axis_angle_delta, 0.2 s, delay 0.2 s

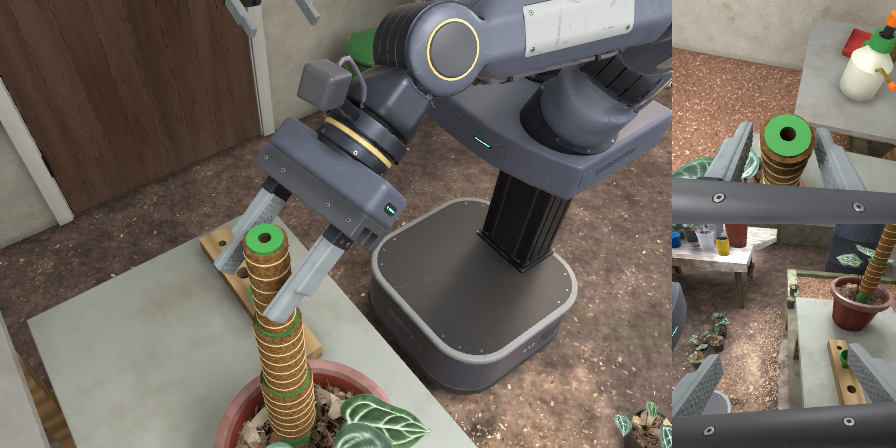R 438 -185 350, 2 92 -38, 98 5 17, 110. L 752 310 455, 82 13 -56, 15 -99 -1, 54. Camera 845 557 814, -37 -54 -75, -82 57 0

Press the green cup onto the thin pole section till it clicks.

right position: 0.1 0.0 0.0
left position: -1.7 -0.4 0.0; rotation: 0.18 0.98 0.02 0.2; gripper: 5.4
